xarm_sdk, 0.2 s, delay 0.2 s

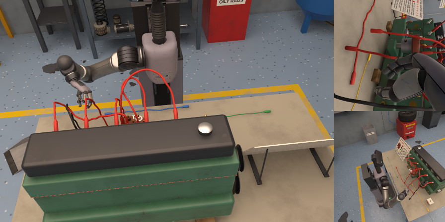R 304 -370 171, 51 -19 -84, 47 88 9, 26, tips 13 20 105, 20 59 105, 5 59 105, -9 33 56. Base. Camera 1282 -71 1102, -69 5 -72, 11 99 -4
arm.set_servo_cartesian([304.1, -370.1, 171.4, 173.8, 32.2, 148.3])
arm.set_gripper_position(275)
arm.move_thumb(12.5, 20.1, 104.9)
arm.move_index(19.8, 58.5, 105.3)
arm.move_middle(5.1, 59.0, 105.0)
arm.move_ring(-8.6, 33.4, 56.0)
base.move(0.0, 0.0, 0.0)

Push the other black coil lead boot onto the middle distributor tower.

arm.set_servo_cartesian([285.3, -404.9, 92.8, 185.8, 34.5, 169.2])
arm.set_gripper_position(273)
arm.move_thumb(12.4, 20.2, 104.9)
arm.move_middle(5.6, 58.6, 105.7)
arm.move_ring(-8.0, 33.1, 56.0)
